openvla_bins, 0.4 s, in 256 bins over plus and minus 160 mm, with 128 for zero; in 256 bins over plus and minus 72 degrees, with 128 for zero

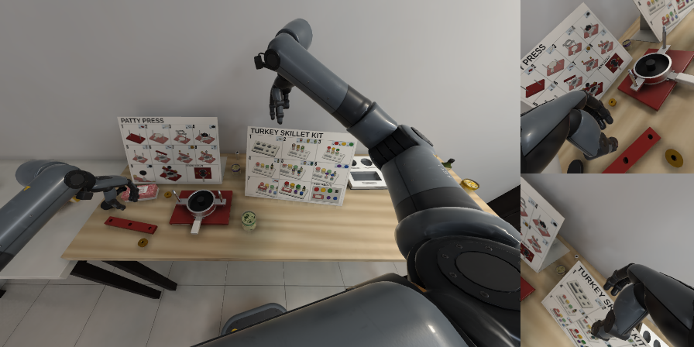R 60 -194 599, 3 89 45, -11 -45 89, 60, tips 17 8 124, 27 85 125, 6 85 124, -13 40 66. L -463 100 606, -3 79 62, -32 58 -75, 24, tips 17 -27 123, 25 -67 124, 6 -67 124, -13 -40 66. Base. Camera 646, 0 -67 -74

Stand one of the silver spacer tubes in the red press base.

198 102 155 117 142 143 160 128 128 128 128 128 128 128 128 128 128 128 128 128 128 128 128 128 128 63 128 128 128 128 128 128 128 128 128 128 128 128 128 128 128
